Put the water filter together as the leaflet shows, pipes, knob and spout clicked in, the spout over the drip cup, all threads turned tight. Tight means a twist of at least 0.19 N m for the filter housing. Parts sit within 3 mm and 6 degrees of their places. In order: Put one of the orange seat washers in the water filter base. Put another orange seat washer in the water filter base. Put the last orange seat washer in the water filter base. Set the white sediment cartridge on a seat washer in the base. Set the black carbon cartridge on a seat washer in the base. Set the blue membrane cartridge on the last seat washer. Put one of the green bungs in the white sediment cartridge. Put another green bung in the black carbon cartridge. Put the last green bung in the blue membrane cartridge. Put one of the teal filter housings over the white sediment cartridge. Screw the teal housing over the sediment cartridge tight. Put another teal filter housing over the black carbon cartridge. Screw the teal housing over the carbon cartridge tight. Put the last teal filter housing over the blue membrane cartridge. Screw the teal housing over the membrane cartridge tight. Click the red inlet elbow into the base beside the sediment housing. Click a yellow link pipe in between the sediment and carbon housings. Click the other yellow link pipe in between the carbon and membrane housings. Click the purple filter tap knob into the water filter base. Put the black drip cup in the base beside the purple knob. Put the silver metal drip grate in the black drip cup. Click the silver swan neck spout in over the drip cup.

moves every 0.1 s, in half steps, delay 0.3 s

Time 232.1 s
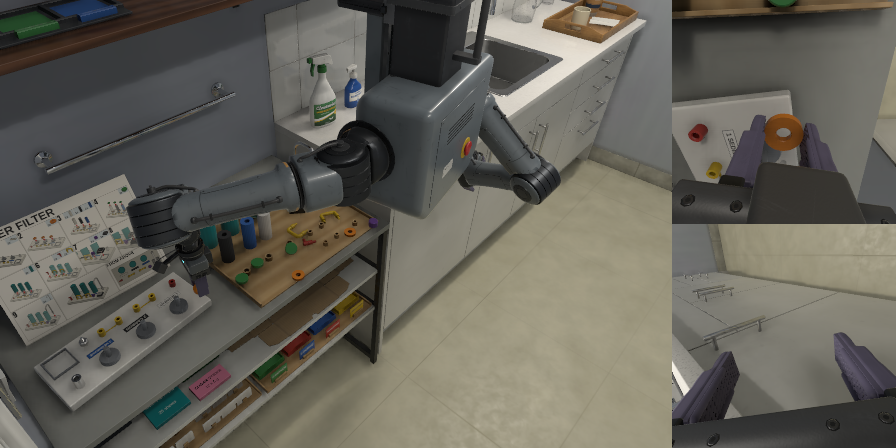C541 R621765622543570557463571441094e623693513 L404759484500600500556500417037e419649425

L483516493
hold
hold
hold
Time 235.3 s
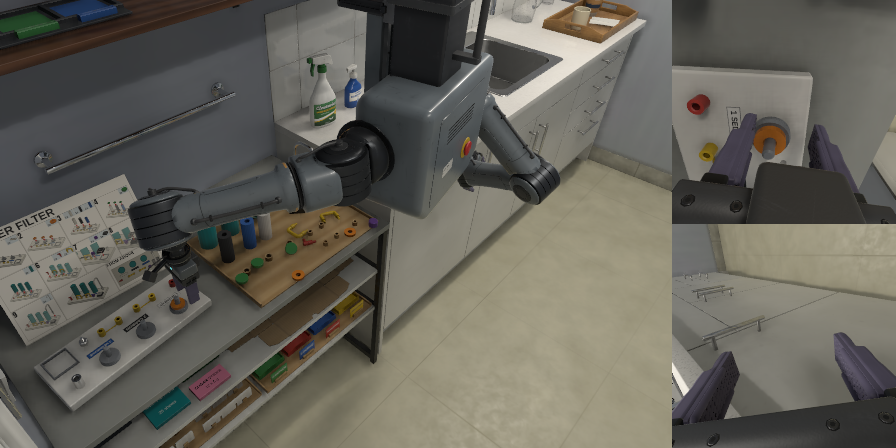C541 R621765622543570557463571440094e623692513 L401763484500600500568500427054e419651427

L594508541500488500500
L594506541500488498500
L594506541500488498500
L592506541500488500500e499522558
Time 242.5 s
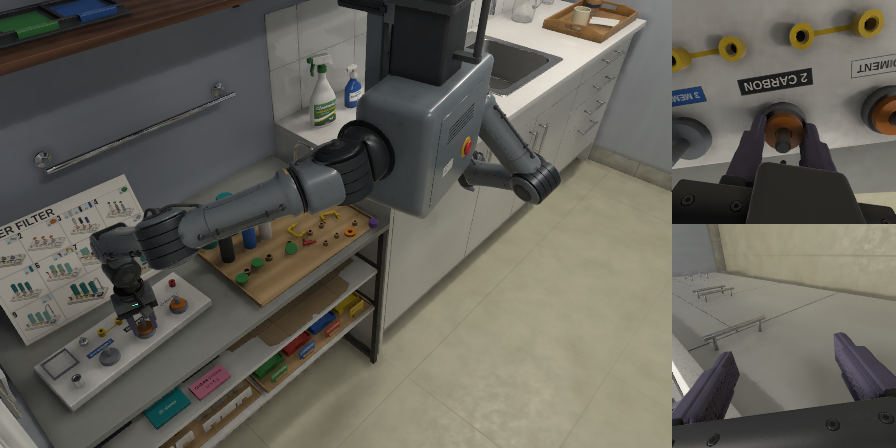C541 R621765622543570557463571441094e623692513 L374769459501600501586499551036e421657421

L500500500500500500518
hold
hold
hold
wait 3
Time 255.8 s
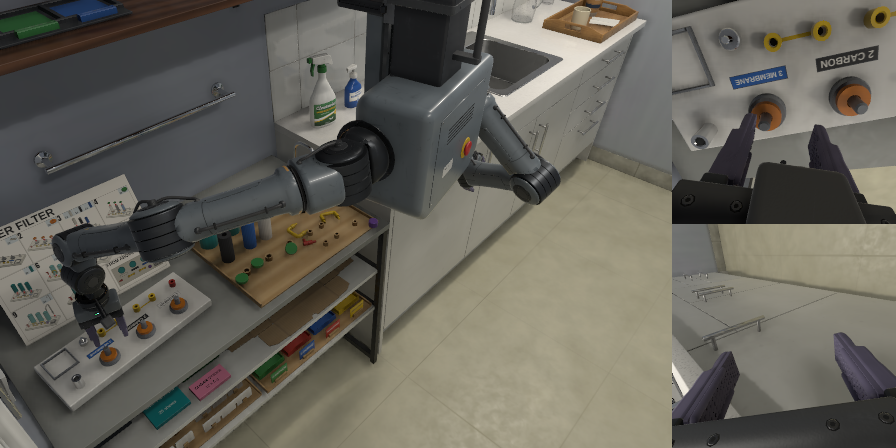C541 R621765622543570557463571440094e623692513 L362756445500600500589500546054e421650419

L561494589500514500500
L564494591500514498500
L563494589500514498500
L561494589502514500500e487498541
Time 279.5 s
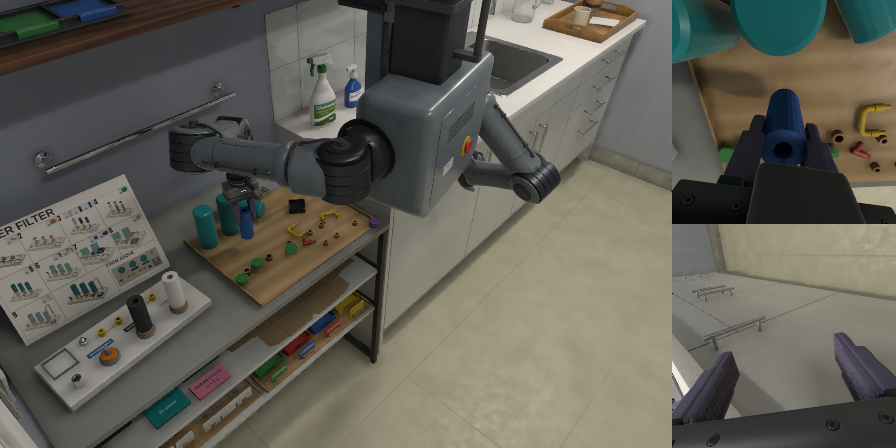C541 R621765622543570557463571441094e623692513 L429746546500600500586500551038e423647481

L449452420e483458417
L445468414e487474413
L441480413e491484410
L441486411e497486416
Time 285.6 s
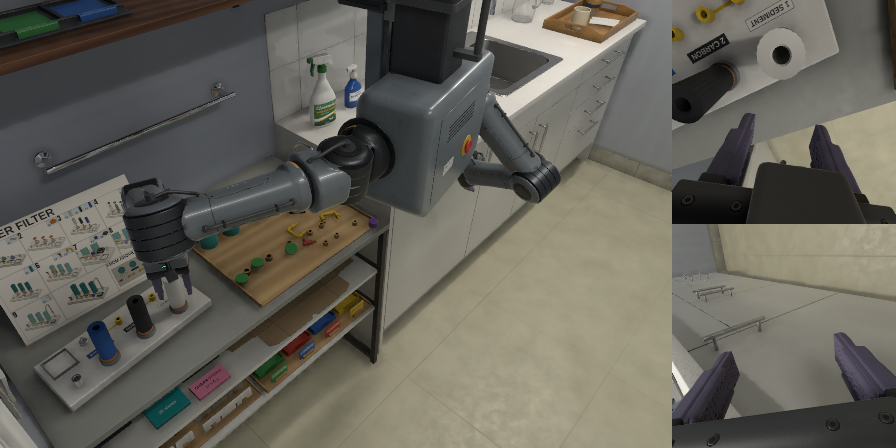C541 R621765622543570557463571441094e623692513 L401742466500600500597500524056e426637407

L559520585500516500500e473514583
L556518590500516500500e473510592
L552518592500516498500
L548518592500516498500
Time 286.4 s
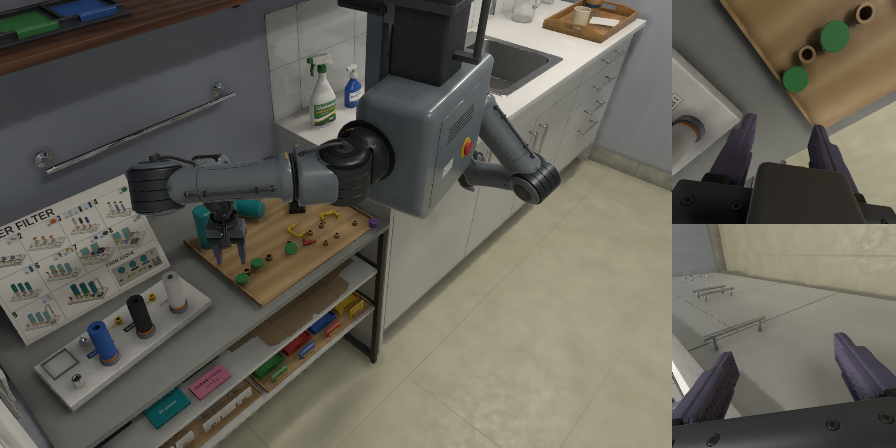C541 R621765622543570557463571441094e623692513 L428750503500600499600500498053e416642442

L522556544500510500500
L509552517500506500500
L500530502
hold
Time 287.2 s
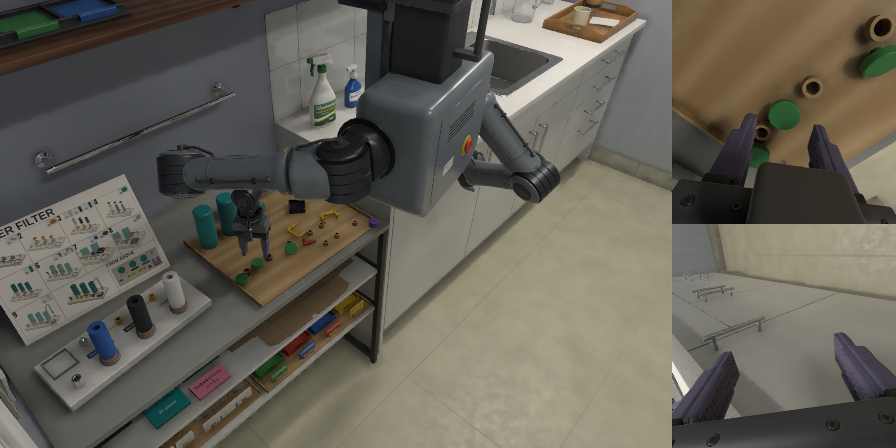C541 R621765622543570557463571441094e623692513 L439765524500600500599500484053e419653467

L502544498
L502546498
L500534500
L498518500
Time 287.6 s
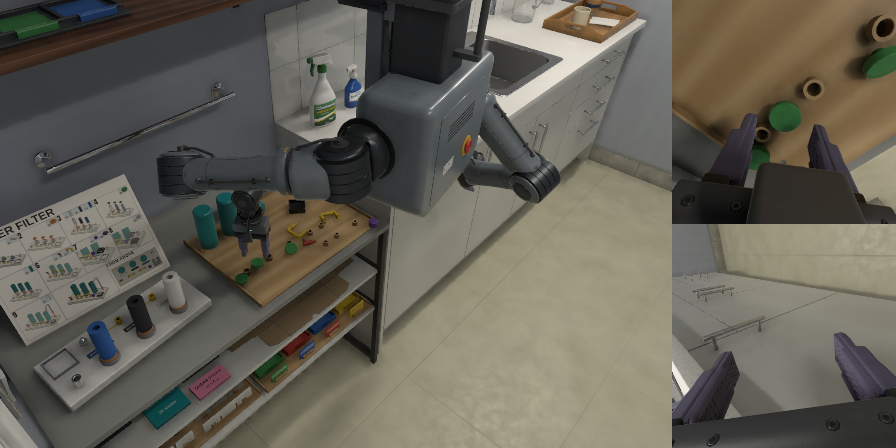C541 R621765622543570557463571441094e623692513 L438767524500600500599500484053e419654467

hold
hold
L500500500500500500460
L500500500500500500460
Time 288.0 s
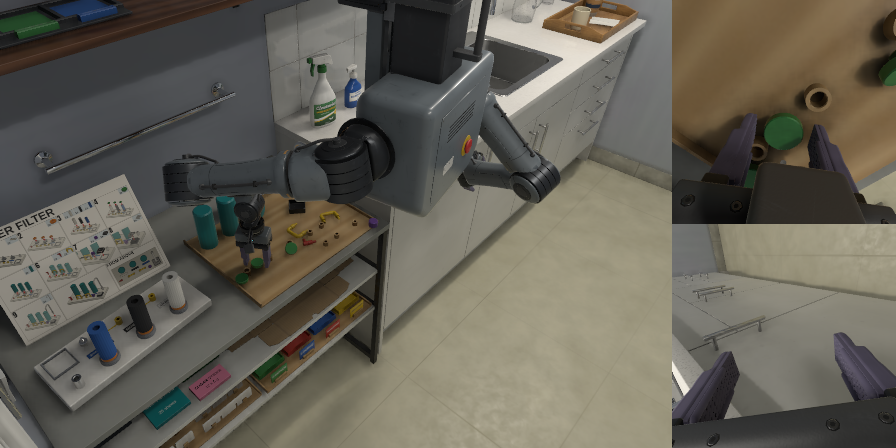C541 R621765622543570557463571441094e623692513 L439775523500600501599501483053e421659468

L500500500500500500460
Le500496506
L500500500500500500460
hold
hold
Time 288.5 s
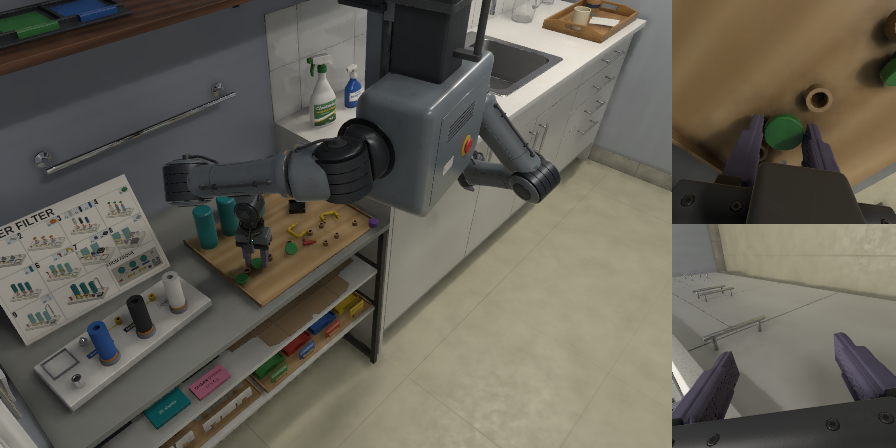C541 R621765622543570557463571441094e623692513 L439775523499600501599501483037e421659468

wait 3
L500472500500498500500
L496442498498494498500
L483420485498488498500
L467416471500482500500e482446451
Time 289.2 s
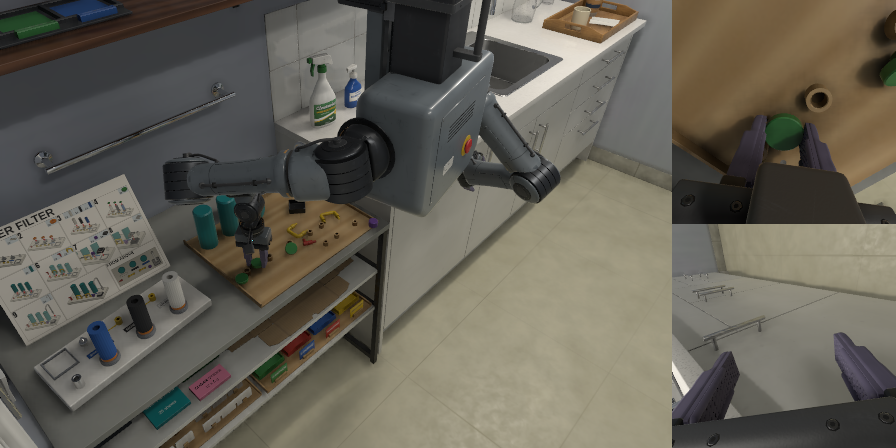C541 R621765622543570557463571441094e623692513 L439775523499600501599501483036e421659468

L450428452500476500500e482444431
L437446439500472498500
L428456432500472500500
L426460432498472500500
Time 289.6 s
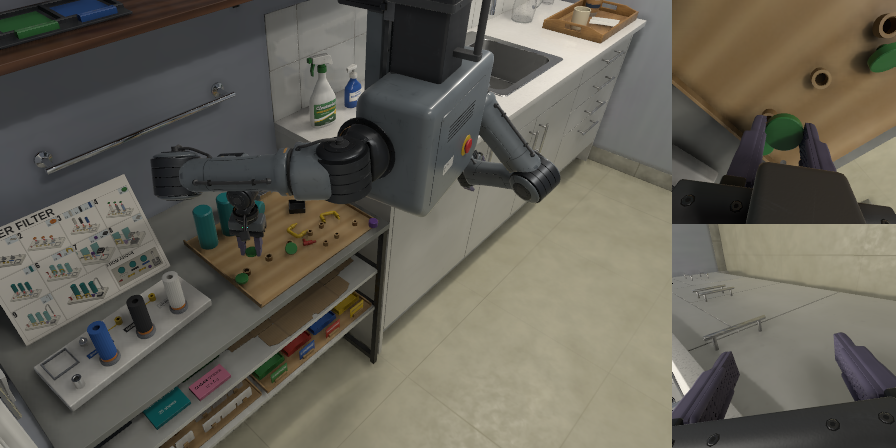C541 R621765622543570557463571441094e623692513 L435759520500600500600500492036e417649461

L426464432498470500500
L426464432500470500500e508474427
L426462432500470500500e511474433
L424462432500472500500e513478439
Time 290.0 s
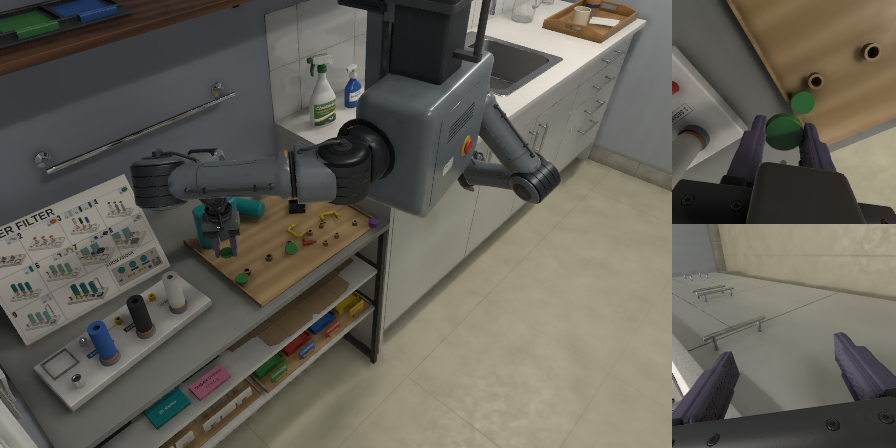C541 R621765622543570557463571440094e623692513 L420748506500600500599500513036e416642443

L426464432500472500500e513480443
L430466433500472500500e514484451
L446486450498478500500
L465508469498486500500
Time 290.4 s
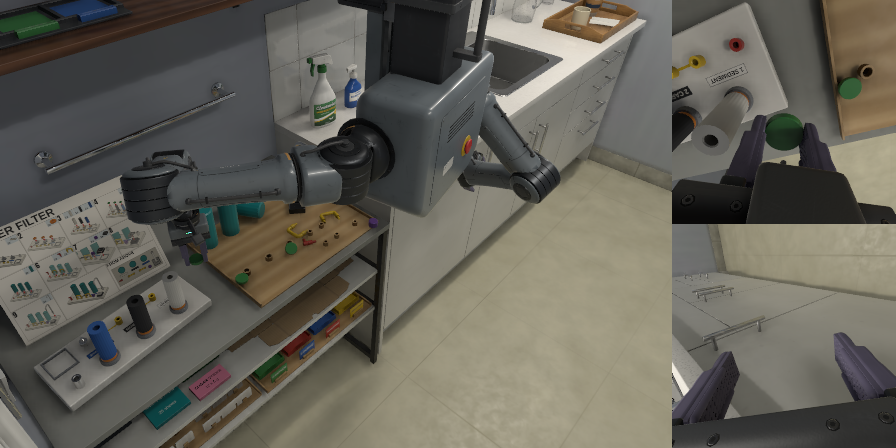C541 R621765622543570557463571440094e623692513 L403740491500600500593500535036e418637427

L485510487
hold
L500500498
hold
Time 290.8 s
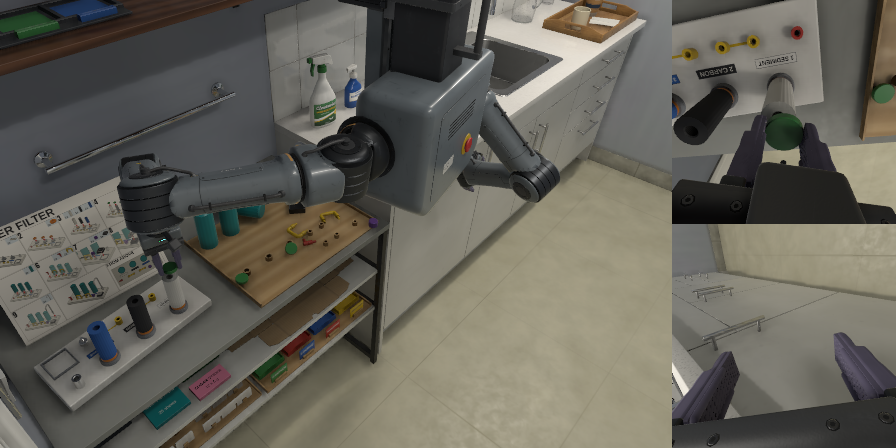C541 R621765622543570557463571441094e622691514 L391737480500600500586500550036e420636421

L500502500
L498510500
L498520500
L500524500
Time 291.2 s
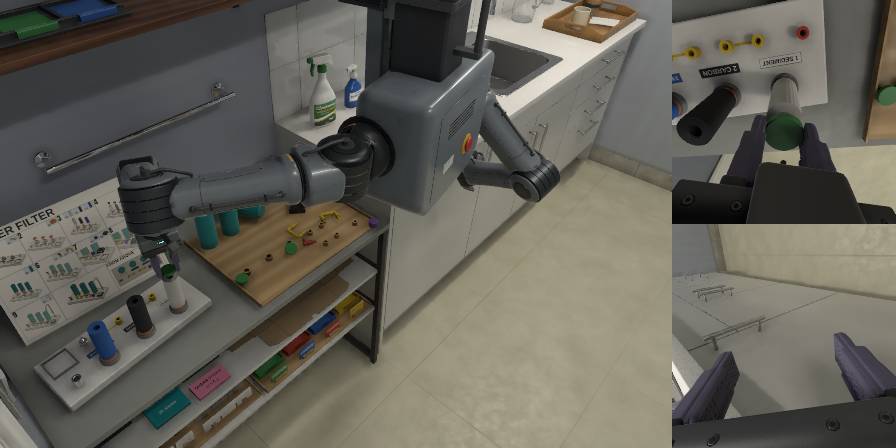C541 R621765622543570557463571441094e622691514 L391737479500600500586500551036e420636420

L500522502
L502520500
L504520498
L506520498
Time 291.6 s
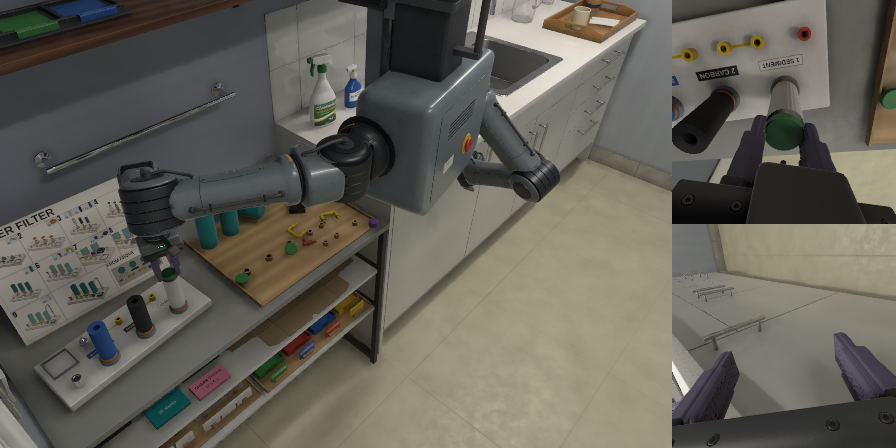C541 R621765622543570557463571441094e622691514 L390741480500600500586500551036e420637421

L506520498500498500500
L506520498
L506518498500500500500
L504510498
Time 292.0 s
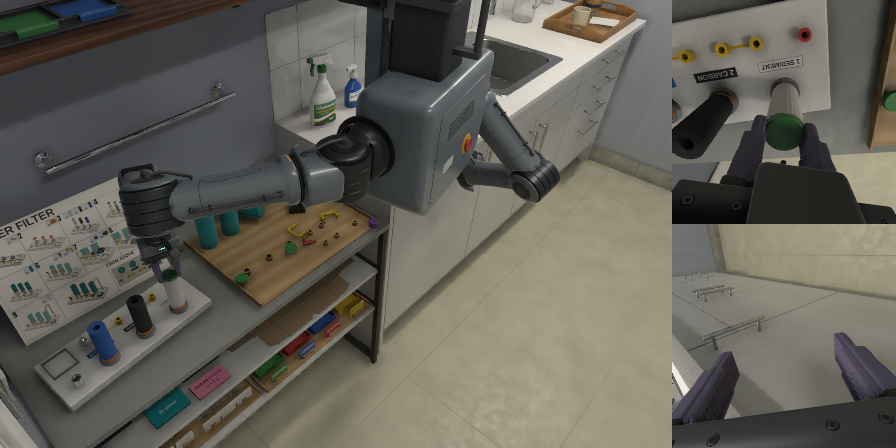C541 R621765622543570557463571441094e622691514 L390742480500600500586500551036e420638422

L502502498
L502500500
hold
hold
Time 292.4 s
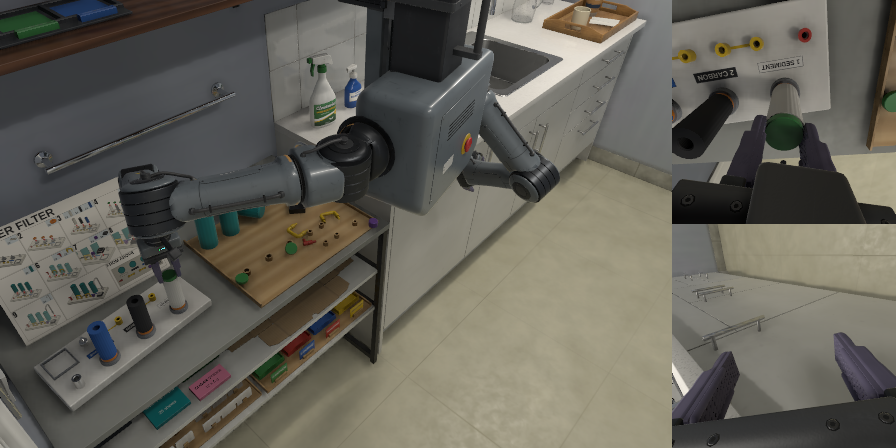C541 R621765622543570557463571441094e622691514 L390742480500600501586500551036e420638421

L500500500500500500518
hold
hold
hold
hold
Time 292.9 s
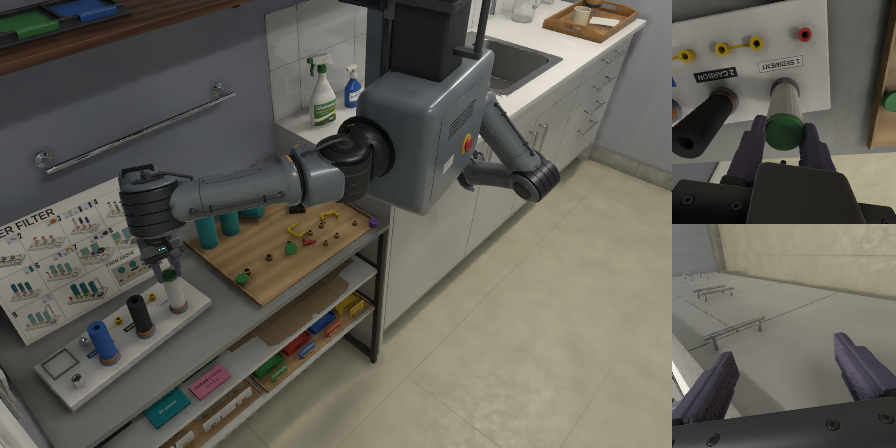C541 R621765622543570557463571441094e622691514 L390742480499600500586500551036e420638421

hold
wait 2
L502474502
L508450505
L532456523
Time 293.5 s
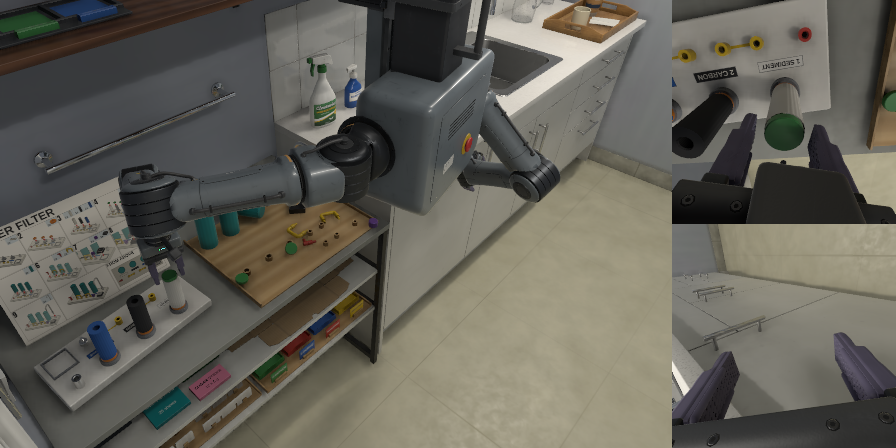C541 R621765622543570557463571441094e622691514 L390742480500600500586500551054e420638421

L558480541e495486514
L573512554
L575538556
L575550554
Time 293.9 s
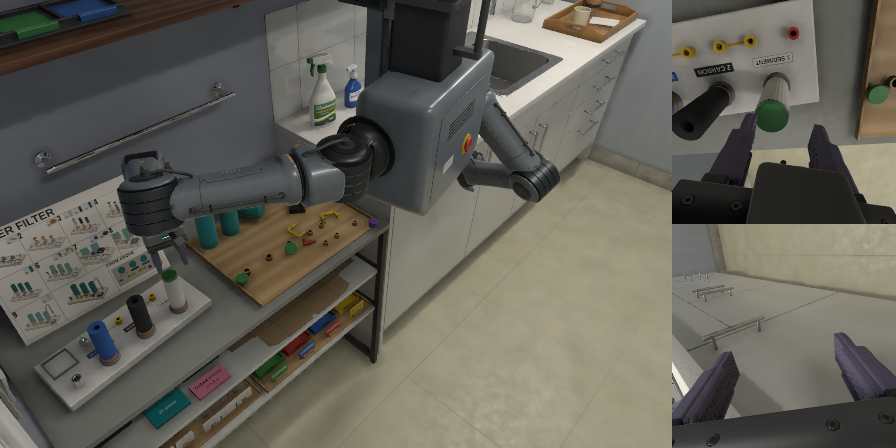C541 R621765622543570557463571440094e622691514 L395734483499600500586500551054e420636420

L573550554
L575550554e489526561
L573552554e491528567
L562562547
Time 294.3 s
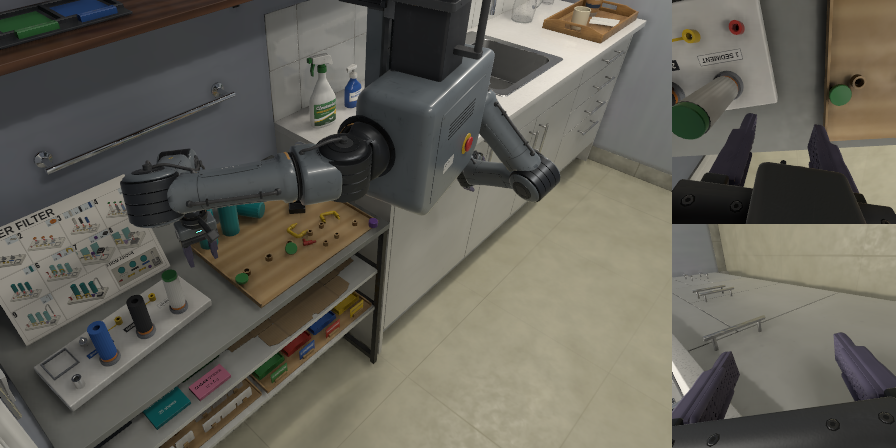C541 R621765622543570557463571441094e622691514 L412742495499600500586500551054e418639428

L551572536
L532568519
L511554509
L500530502
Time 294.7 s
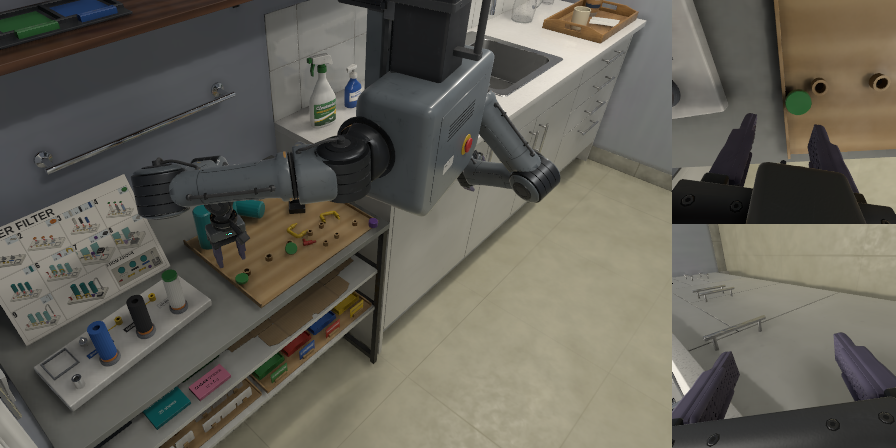C541 R621765622543570557463571441094e623691514 L426755506500600500586500551054e416646442

hold
hold
hold
L502524498500500498500
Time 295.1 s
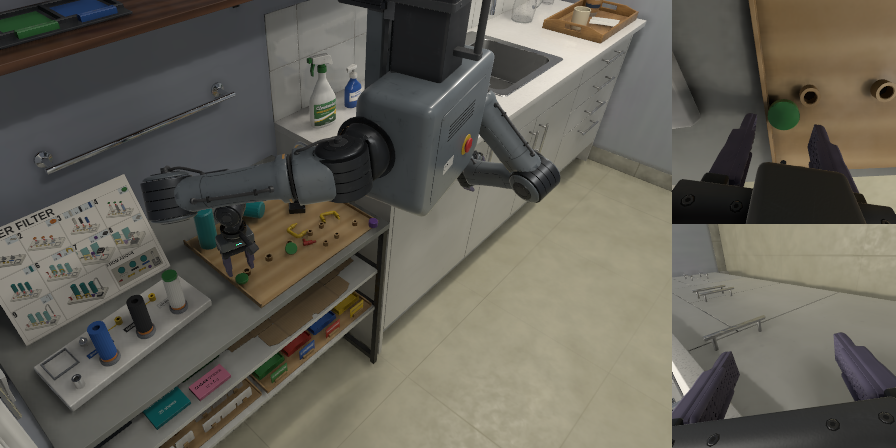C541 R621765622543570557463571441094e622691514 L429765508500600500586500551054e417654448

L502546498
L502546498
L500534500
L500518500e503506510
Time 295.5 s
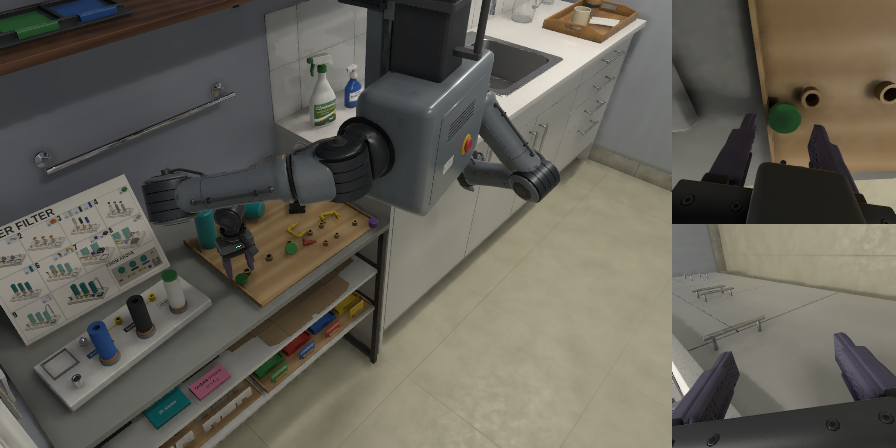C541 R621765622543570557463571441094e623691514 L429768507500600500586500551054e417655448

L500506500
hold
L500500500500500500460
L500500500500500500460
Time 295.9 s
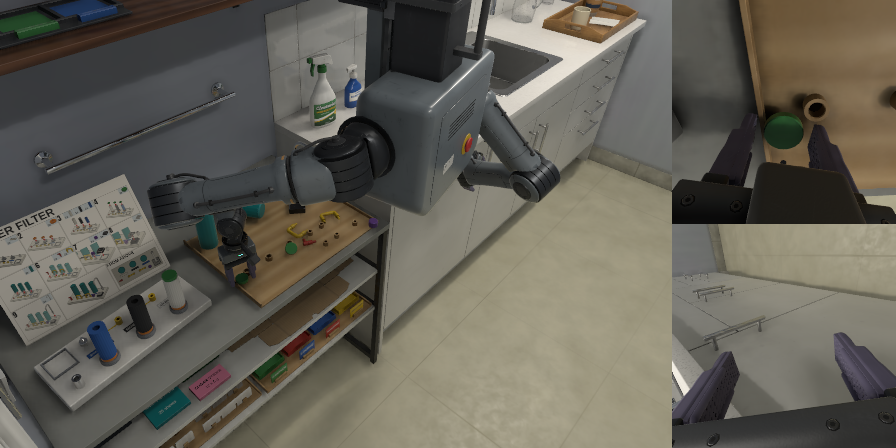C541 R621765622543570557463571441094e622691514 L430774507500600500586500551054e418659450

L500500500500500500460
L500500500500500500460
L500500500500500500463
hold
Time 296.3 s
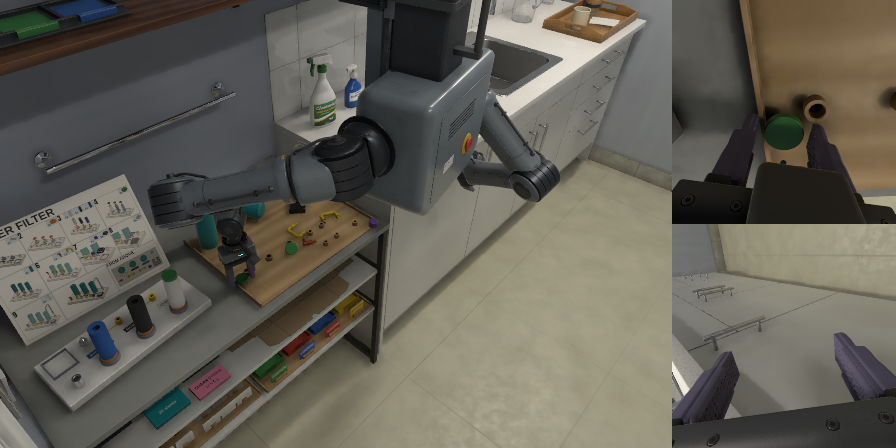C541 R621765622543570557463571441094e622691514 L429775507500600500586500551044e418659450

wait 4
L500472498
L497446492
L483440463
L472446432
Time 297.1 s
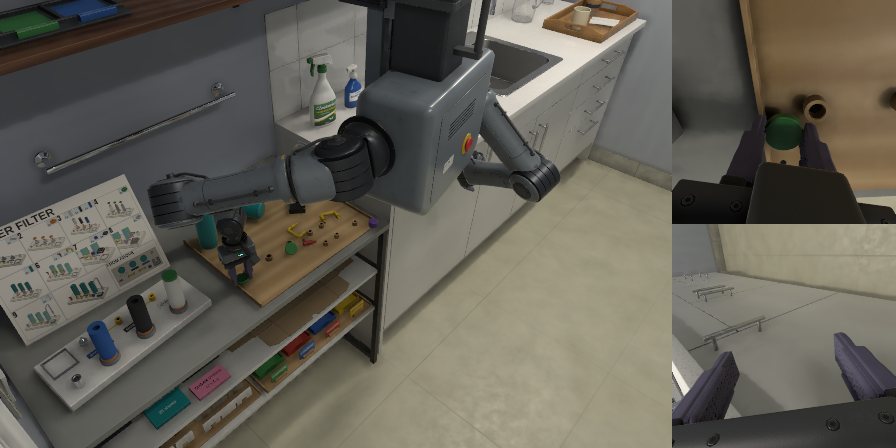C541 R621765622543570557463571441094e622691514 L429775507500600500586500551036e418659450

L467452414e503456411
L463458411e511460411
L457460415e519466408
L451460418e523470416
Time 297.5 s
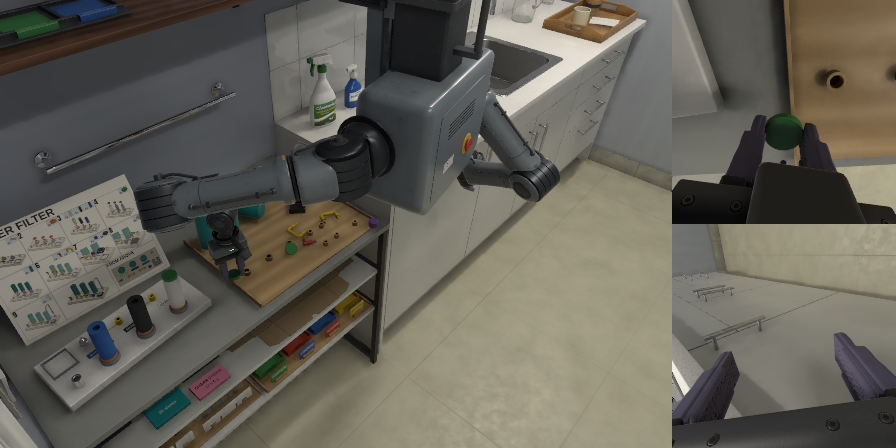C541 R621765622543570557463571441094e622691514 L425761497500600500586500551036e417651439

L443460422e524470428
L434458431
L423458442
L416460451
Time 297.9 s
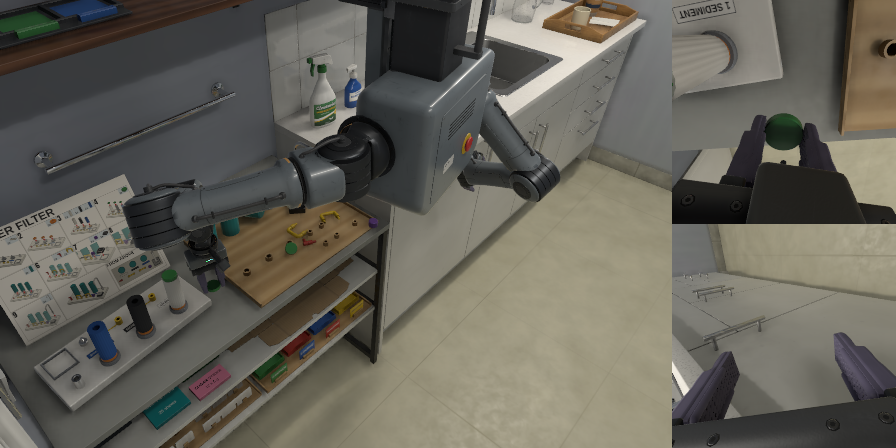C541 R621765622543570557463571440094e622691514 L415752479500600500586499551036e421643419

L409460461
L407462467
L405462472
L412468473e490484525
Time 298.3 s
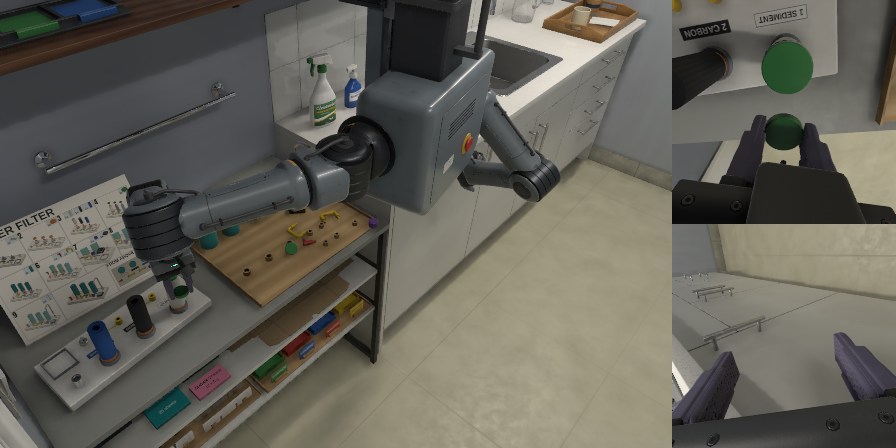C541 R621765622543570557463571440094e622691514 L398743466501600500586499551036e425639408

L432486481e486488523
L457506487
L481512493
hold
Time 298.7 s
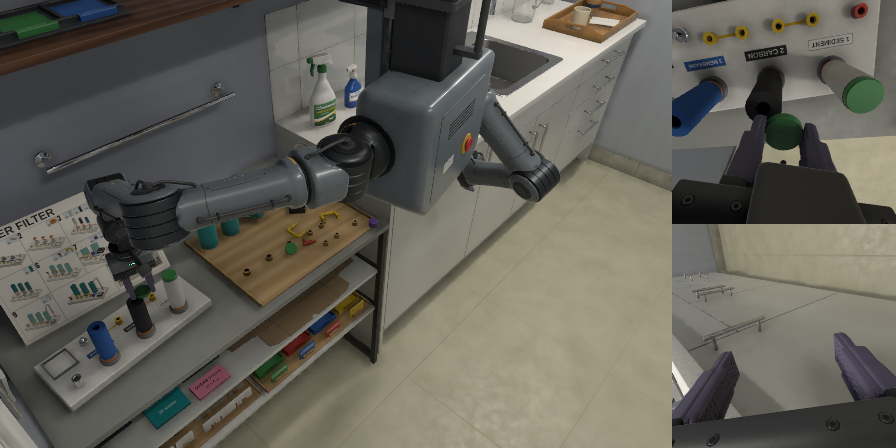C541 R621765622543570557463571440094e622691514 L378736460501600500586499551036e424636411

L500500500500500502500
hold
hold
L498512500
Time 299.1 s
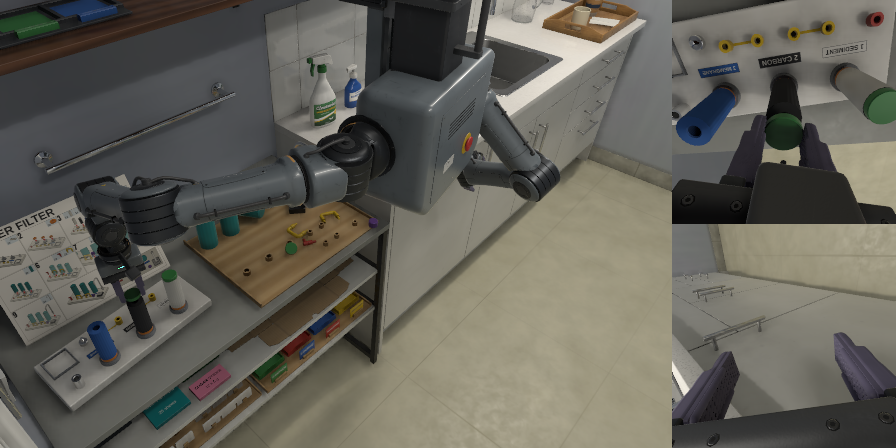C541 R621765622543570557463571441094e622691514 L374737459500600500586500551036e422636414

L498522500
L500524502
L500522502
L502520500
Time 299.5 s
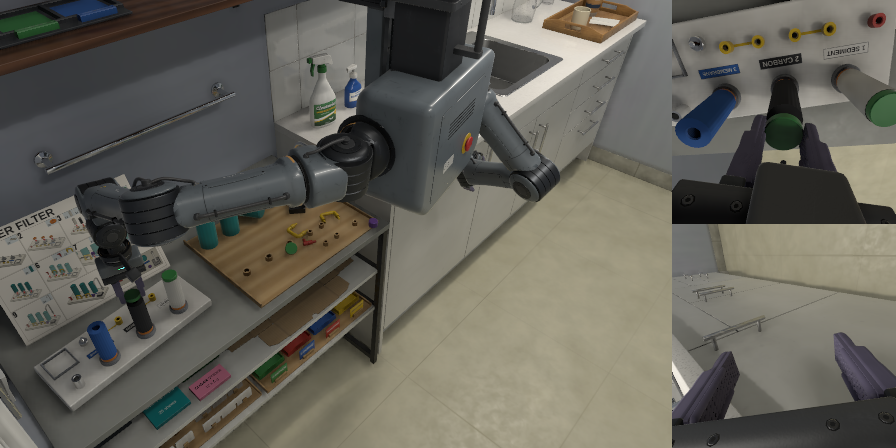C541 R621765622543570557463571441094e622691514 L374739459500600500586500551036e422636414

L504518498
L506518498
L506520498
hold
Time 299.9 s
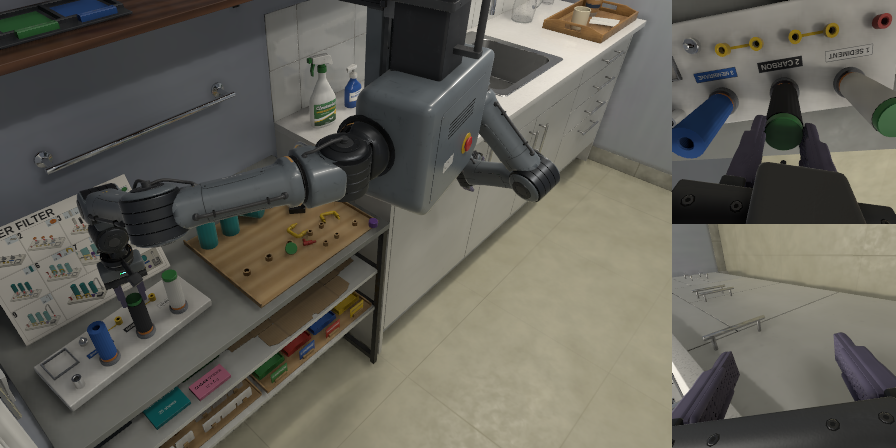C541 R621765622543570557463571441094e622691514 L374742460500600500586500551036e422638415

hold
L504512498498500500500
L502504498
L502502498
hold
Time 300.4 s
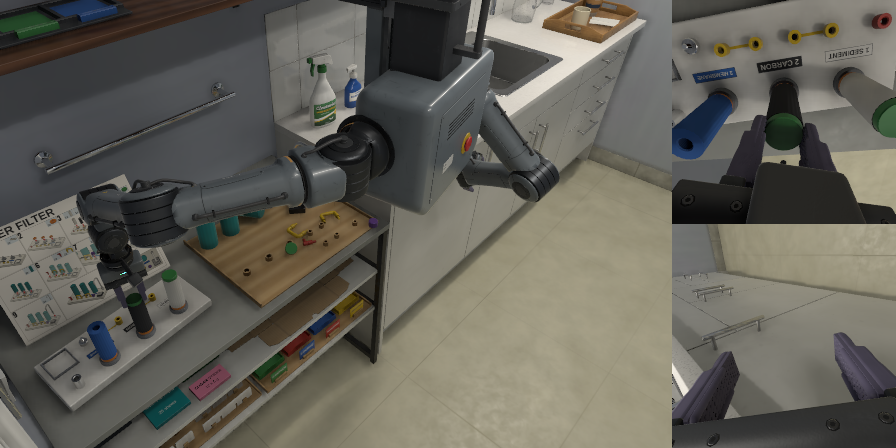C541 R621765622542570557463571440094e622691514 L374742460500600501586500551036e422638415

hold
L502502498500500500518
hold
hold
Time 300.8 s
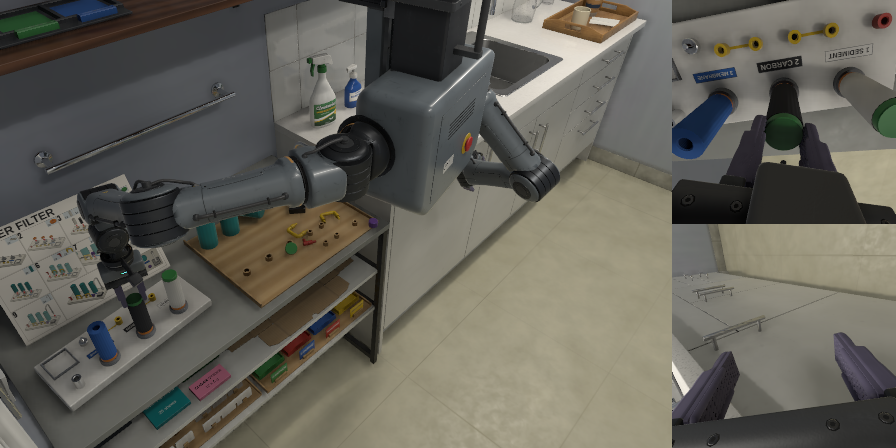C541 R621765622543570557463571441094e622691514 L374742460500600500586500551036e422638415

hold
hold
hold
hold
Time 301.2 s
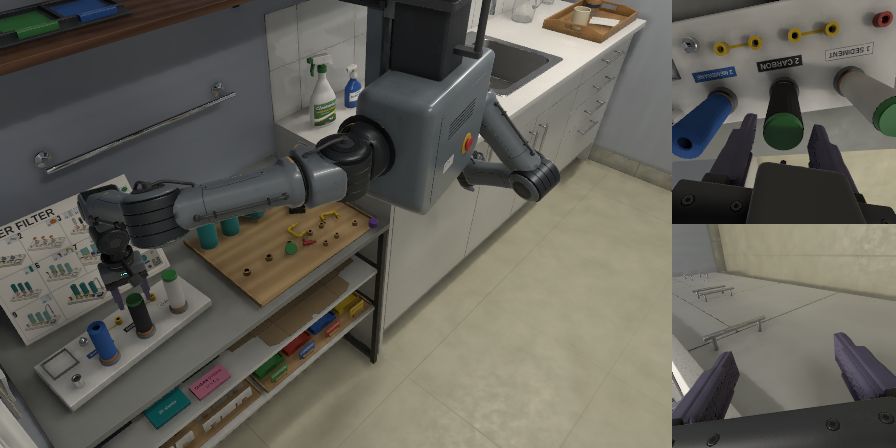C541 R621765622543570557463571441094e622691514 L374742459500600500586500551054e422638415

hold
L502470502
L511444507504502502500
L538448521510502505500
L571470534515504507500
Re500502500 L590498543515504507500e530500449
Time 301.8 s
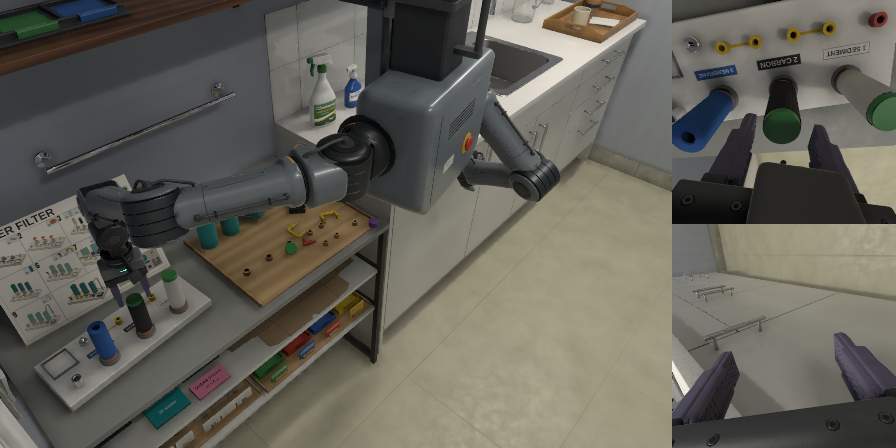C541 R621765622543570557463571441094e622691514 L374738460499600501586500551054e422637414

L594520548515504507500e523506460
L594530548517506507500
L594532548516506505500
L594532550516504505500
